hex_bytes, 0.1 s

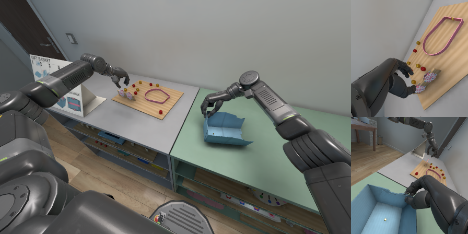R 150 416 403, -26 94 -24, -94 -19 30, 0, tips 15 41 124, 24 55 126, 6 55 125, -10 43 56, -22 42 51. L -335 385 644, -25 93 25, -60 6 -80, 30, tips 14 -25 125, 24 -69 126, 6 -69 126, -10 -40 66, -22 -39 60. Base. Head 22 44. Camera 509, -1 73 69, 100 2 0

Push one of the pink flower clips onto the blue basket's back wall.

800800800800800800FFF8008187F38008008008017E97F58008008008008008007767FB8E07BE7FD78CB0D800800800800800800800800800800800800800800800800800800800800
